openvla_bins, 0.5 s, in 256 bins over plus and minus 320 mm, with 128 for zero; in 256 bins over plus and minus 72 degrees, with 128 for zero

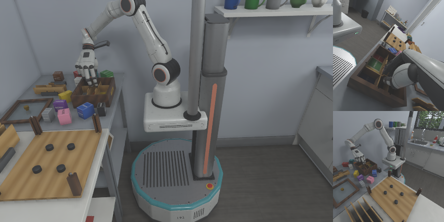R -431 -167 1323, 5 89 46, 2 45 -89, 2, tips 21 55 177, 34 78 179, 8 79 178, -14 60 80, -31 60 72. Base. Camera 1441, -1 -83 -55

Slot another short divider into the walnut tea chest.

128 128 128 128 128 128 23 128 126 128 128 130 128 128 130 128 128 127 132 128 127 130 128 128 128
